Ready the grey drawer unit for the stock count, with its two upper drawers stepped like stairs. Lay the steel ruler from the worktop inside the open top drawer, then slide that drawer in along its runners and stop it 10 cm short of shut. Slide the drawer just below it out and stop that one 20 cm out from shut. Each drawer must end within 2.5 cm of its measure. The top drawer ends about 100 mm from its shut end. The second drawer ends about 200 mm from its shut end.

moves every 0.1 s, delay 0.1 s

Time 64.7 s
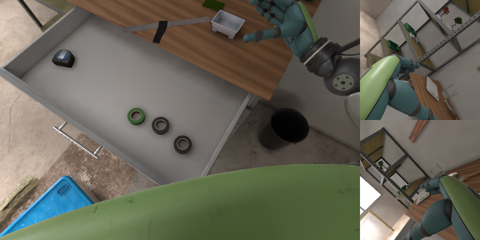C567 R539574342403505522521482596096t515488623i521606624m504606625r487607622l472604602e624602239 L382572324564504577577500436096t515512623i521394624m504394625r487393622l472396602e398619206

hold
Rm500498500
Ri498500500m500481499r500489501l500498501
Ri496500500m500456485r500458494l502476507
Ri495500500m502444462r502436467l506446496
Rm502458456r503448447l507438468
Ri498500500m502481468r502475456l504461454
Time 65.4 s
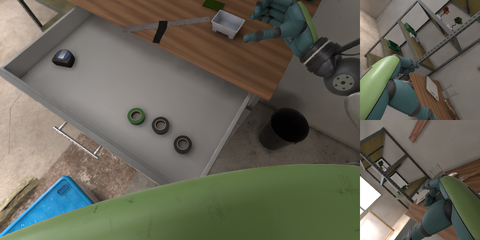C567 R539574342403505522521482596076t515488623i517605624m505553601r488551604l476564606e624602239 L382572324564504577577500436096t515512623i521394624m504394625r487393622l472396602e398619206

Rl502488462
Rm500498493
Ri499499500m500500495r500501495l501500494
R497503505500499498500t500506501i499494501
R492508512499499494500t500511501i500489501l500500499
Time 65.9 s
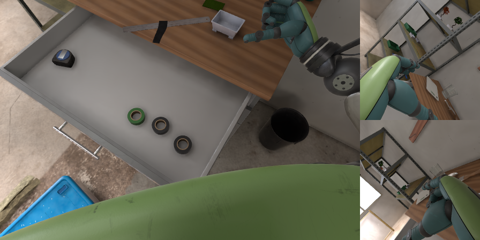C566 R539575343403506521520482596069t515489623i515603624m506544575r490540568l479539560e624602241 L382572324564504577577500436096t515512623i521394624m504394625r487393622l472396602e398619206

R487514520498498489500t500512501i500486498
R483519526497497486500t500511499i500487493
R480522531496496483500t500511494i500487486
R478523532496496482500t500513486i501488485
R478523532497496482500t500511484i500496492
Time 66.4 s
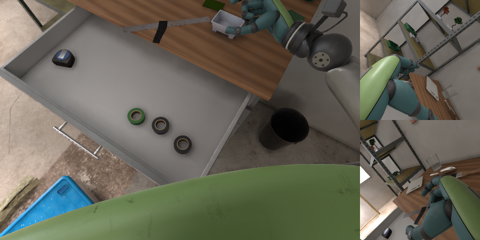C567 R529586357407533514509483598037t516509619i515580612m506544574r490540567l479539560e622604263 L382572324564504577577500436096t515512623i521394624m504394625r487393622l472396602e398619206

R478523532497496482500t500506489i500497495
R478522532497496482500t500504494i500498498
R478522532496496482500t500502500i501497499r500500499l500500499
R478523532496496482500t501511498i502489497m500500497r500500497l500500498
R478522532497496482500t500502499i500498500m501500500r500500499l501500500
